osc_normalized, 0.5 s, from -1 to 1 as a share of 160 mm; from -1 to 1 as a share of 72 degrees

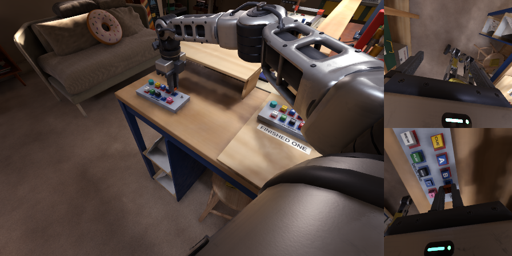R 597 -294 58, 0 1 -100, 37 -93 -1, 17. L 290 341 315, 0 0 -100, 30 -96 0, 110. Base. Head -34 49. Camera 105 -44 437, 55 -37 -75, -56 -83 0

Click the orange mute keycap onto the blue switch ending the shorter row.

[0.003, -0.004, -0.063, -0.010, -0.002, 0.000, 0.87, 0.000, 0.000, 0.000, 0.000, 0.000, 0.000, -1.00, 0.000, 0.000, 0.000, 0.000, 0.000]
